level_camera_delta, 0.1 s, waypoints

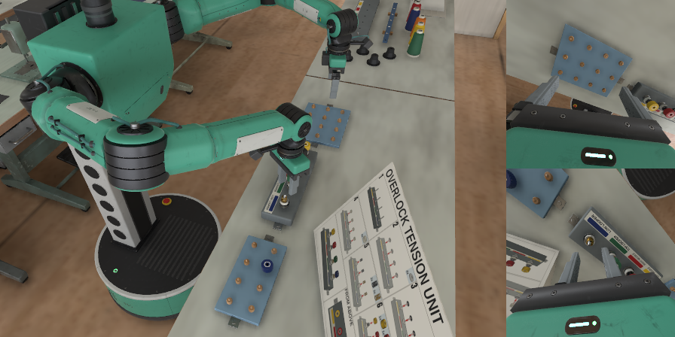R 78 733 683, 0 100 0, -51 0 86, 40. L 251 679 1083, 0 100 0, -10 0 -99, 110. Base. Camera 848, -1 70 71, 100 2 0

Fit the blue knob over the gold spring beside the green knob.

R488502462500450500500 L500500501500501499500 B500500500
